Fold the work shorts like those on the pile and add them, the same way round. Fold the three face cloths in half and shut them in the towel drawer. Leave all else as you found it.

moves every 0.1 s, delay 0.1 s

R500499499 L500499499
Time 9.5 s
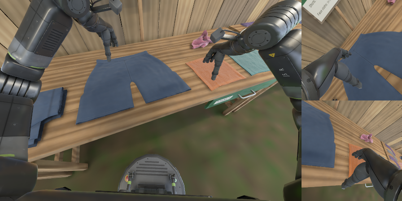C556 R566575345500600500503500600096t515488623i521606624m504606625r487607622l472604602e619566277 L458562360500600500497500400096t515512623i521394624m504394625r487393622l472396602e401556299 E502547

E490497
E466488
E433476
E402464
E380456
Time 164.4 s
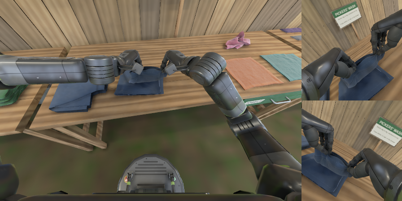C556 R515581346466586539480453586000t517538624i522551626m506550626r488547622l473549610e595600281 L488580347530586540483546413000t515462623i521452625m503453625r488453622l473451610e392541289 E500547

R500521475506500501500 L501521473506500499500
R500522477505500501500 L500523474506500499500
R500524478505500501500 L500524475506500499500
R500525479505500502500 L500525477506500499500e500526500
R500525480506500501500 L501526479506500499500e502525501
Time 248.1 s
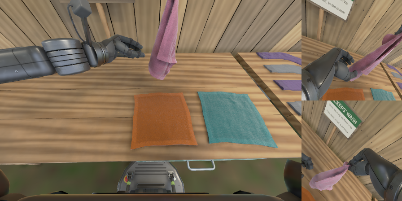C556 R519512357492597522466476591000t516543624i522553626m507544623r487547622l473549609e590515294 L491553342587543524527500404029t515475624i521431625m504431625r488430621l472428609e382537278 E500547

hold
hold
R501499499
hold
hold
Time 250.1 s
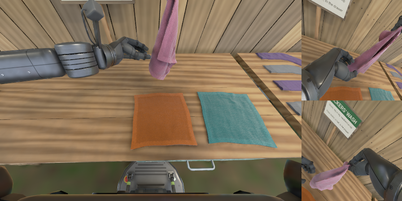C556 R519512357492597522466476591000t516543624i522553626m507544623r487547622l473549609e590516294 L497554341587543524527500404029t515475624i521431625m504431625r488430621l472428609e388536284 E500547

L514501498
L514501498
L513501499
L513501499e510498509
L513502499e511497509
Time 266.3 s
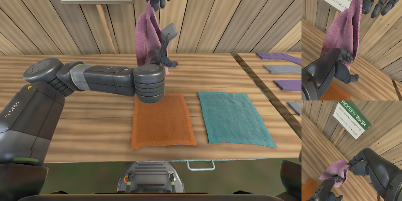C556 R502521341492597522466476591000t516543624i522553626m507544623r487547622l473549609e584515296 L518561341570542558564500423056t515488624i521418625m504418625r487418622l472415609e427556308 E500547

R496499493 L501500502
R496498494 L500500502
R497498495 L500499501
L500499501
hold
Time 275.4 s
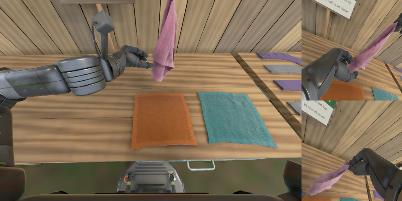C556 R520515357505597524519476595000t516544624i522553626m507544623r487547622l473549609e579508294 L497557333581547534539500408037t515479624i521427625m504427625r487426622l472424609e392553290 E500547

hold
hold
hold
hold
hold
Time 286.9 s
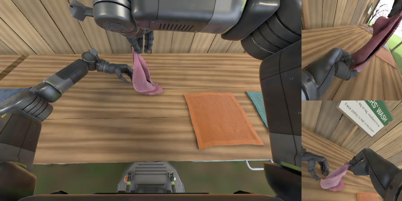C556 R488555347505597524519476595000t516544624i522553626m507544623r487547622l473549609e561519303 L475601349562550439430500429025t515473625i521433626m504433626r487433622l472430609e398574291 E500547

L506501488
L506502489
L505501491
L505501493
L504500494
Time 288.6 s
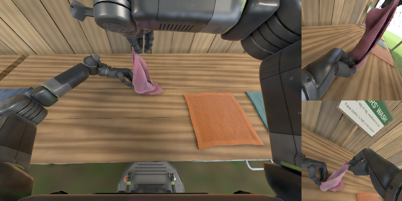C556 R488555347505597524519476595000t516544624i522553626m507544623r487547622l473549609e561519303 L477602344562550439430500429003t515463625i521445626m504445626r487445622l472440609e395575288 E500547

Lt500494499i500507498m500506499r500506499l500505500
Lt500492498m500502499l500507500
Lt502476490i498515494m500506496l500506500
Lt504462480i497523489m501510494
Lt505459477i497525488m501512494
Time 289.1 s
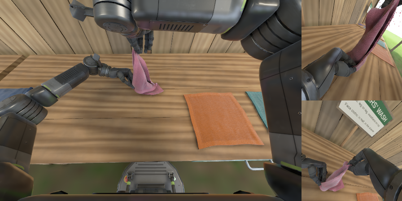C556 R488555347505597524519476595000t516544624i522553626m507544623r487547622l473549609e561519303 L477602344562550439430500429000t515462625i521448626m504450625r487452621l472449609e395575288 E500547

hold
hold
hold
Lt505460477
hold
hold
Li497525487
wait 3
R503496499500499501500 L496494499501498501500
R505494500500498501500 L491489500503496503500
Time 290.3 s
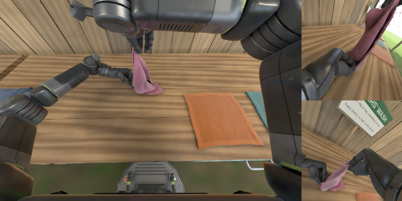C556 R488555347505597524519476595000t516544624i522553626m507544623r487547622l473549609e561519303 L477602344562550439430500429000t515459624i521448626m506450625r487452621l472451609e395575288 E500547

R508491501499497502500 L486482501505493504500
R510489501499496502500 L484479501506492505500
R511488502499495503500 L484477502506492505500
R511489502499495503500 L486476502505492505500
R512490503499495502500 L488475503505491505500
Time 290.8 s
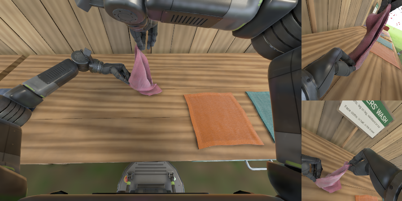C556 R492551348501597523514477596000t516544624i522553626m507544623r487547622l473549609e567518303 L471595346564558450437501422000t515459624i521448626m506451625r487452621l472451609e388569283 E500547

R512490503499495502500 L491475503505492506500
R513489503499495502500 L494475503506492506500e490480492
R514489503499495503500 L496474503506492506500e492479494
R514490504499495503500 L497474503505492506500
R514491504499496503500 L498474503505492507500
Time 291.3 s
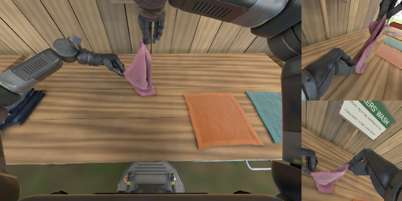C556 R497547350495598521507480598000t516544624i522553626m507544623r487547622l473549609e575519301 L466583348564568465449504414000t515459624i521448626m506451625r487452621l472451609e382560279 E500547

R515491505499496502500 L499473504505492507500
R515491504499496502500 L500472504505492507500
R515491504499496502500 L500472505505492506500
R515491505499496502500e514501495 L500471505505492506500
R515492505499496502500e514501495 L501471504505492507500e503479503
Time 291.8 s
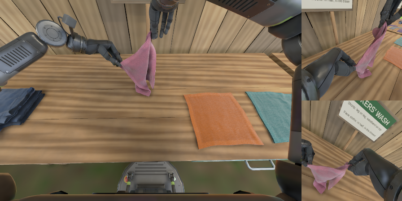C556 R504543353490598518501482598000t516544624i522553626m507544623r487547622l473549609e583521300 L465571351560578480461506408000t515459624i521447626m506451625r487452621l472451609e380551277 E500547

R515492505499496502500 L502470504505492507500e504477503
R516492504499496502500 L503469504504492507500
R516492504499496502500 L504469505504493508500
R516493505499496502500 L506468505504493508500
R515493505499496502500 L509467505504493508500
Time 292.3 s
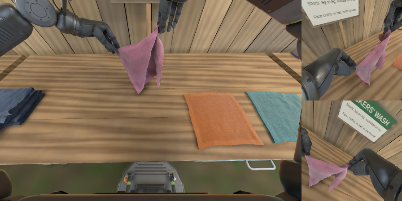C556 R511539356486598515494484598000t516544624i522553626m507544623r487547622l473549609e590522297 L465557355552585493473509404000t515458624i521447626m506451625r487452621l472451609e382541279 E500547

R515493505499497502500 L511467505504493507500
R515493504499497502500 L512468505504493507500
R515494504499497502500 L512471504503494507500e517475508
R513495504499497502500 L511473503503494506500
R510496503499497501500 L509478503503495505500
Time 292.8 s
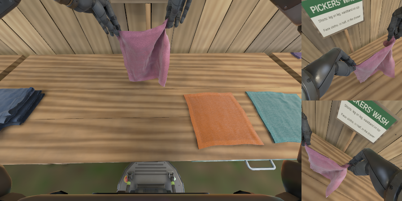C556 R517536358482598512489485598000t516544624i522553626m507544623r487547622l473549609e595524295 L469542358541591504483512402000t515458624i522447626m506451625r487452621l472451609e389529283 E500547

R508496502 L507483502502497504500
R504497500500499500500 L504491501501498502500
hold
R500499499
hold
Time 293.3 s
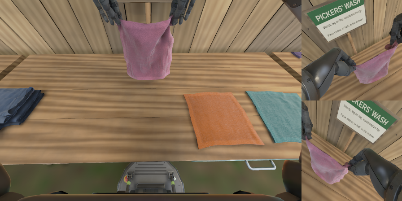C556 R521535360481597511486486598000t515544624i522553626m507544623r487547622l473549609e596525295 L472535359535593509487514402000t515458624i522447626m506451625r487452621l472451609e394523285 E500547

hold
hold
hold
hold
hold
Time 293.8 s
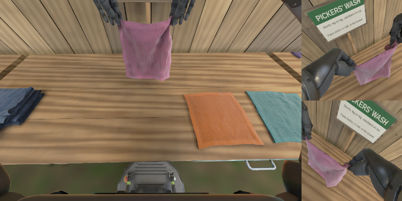C556 R521535360481598511486486598000t515544624i522553626m507544623r487547622l473549609e596525295 L472535359535593509487514402000t515458624i522447626m506451625r487452621l472451609e394523285 E500547

L499499499
hold
hold
hold
hold
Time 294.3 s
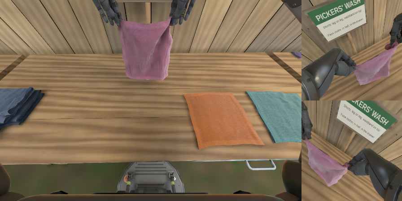C556 R521535360481598511486486598000t515544624i522553626m507544623r487547622l473549609e597525295 L471535359535593509487514402000t515458624i522447626m506451625r487452621l472451609e393523285 E500547

hold
hold
hold
hold
hold
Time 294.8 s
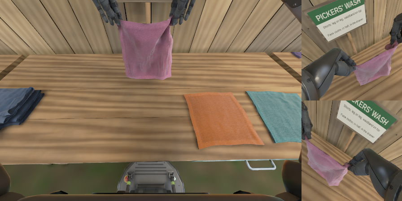C556 R521535360481598511486486598000t515544624i522553626m507544623r487547622l473549609e596525295 L471535359535593509487514402000t515458624i522447626m506451625r487452621l472451609e393523285 E500547

hold
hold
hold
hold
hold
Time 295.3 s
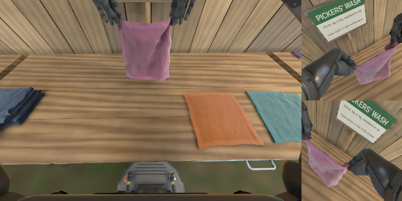C556 R521535360481598511486486598000t515544624i522553626m507544623r487547622l473549609e596525295 L471535359535593509487514402000t515458624i522447626m506451625r487452621l472451609e393523285 E500547

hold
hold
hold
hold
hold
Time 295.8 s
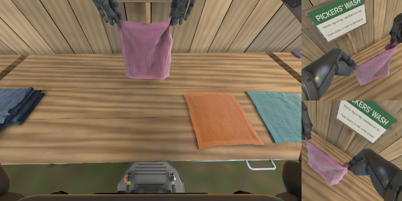C556 R521535360481598511486486598000t515544624i522553626m507544623r487547622l473549609e596525295 L471535359535593509487514402000t515458624i522447626m506451625r487452621l472451609e393523285 E500547

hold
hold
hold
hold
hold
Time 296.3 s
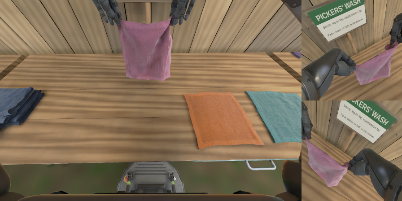C556 R521535360481598511486486598000t515544624i522553626m507544623r487547622l473549609e596525295 L471535359535593509487514402000t515458624i522447626m506451625r487452621l472451609e393523285 E500547

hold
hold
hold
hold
R500499499
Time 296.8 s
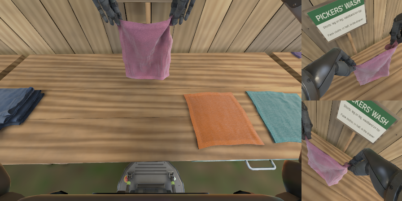C556 R521535360481598511486486598000t515544624i522553626m507544623r487547622l473549609e596525295 L471535359535593509487514402000t515458624i522447626m506451625r487452621l472451609e393523285 E500547

R500499500 L501499500 B499500500
R500499502 L501499502 B497500500
R501499503 L501499503 B495500500
R501498504 L501498504 B494501500
R501498505 L501498505 B493501500
